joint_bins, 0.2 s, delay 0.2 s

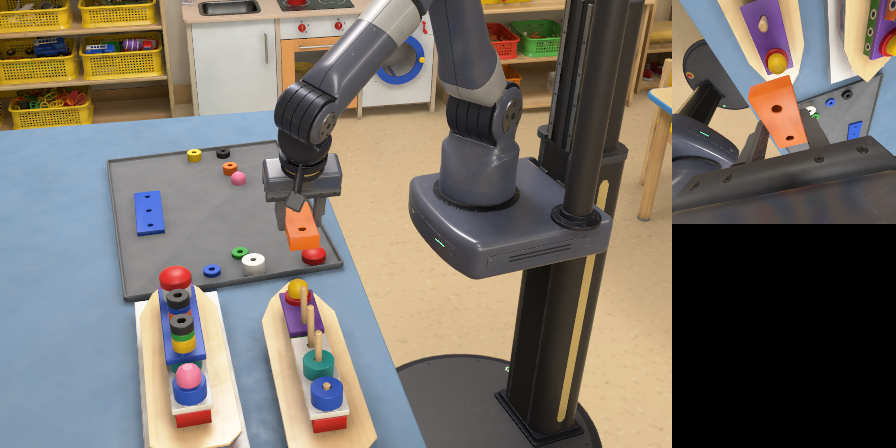R joints -29 35 81 -16 77 -46, 464 159 206, -4 -34 -94, 99 -15 1, 45. Torso joints 517. Base. Camera 794 1232 865, -29 -81 -51, -94 34 0

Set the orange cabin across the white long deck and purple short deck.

117 145 101 131 141 136 80 128 128 128 128
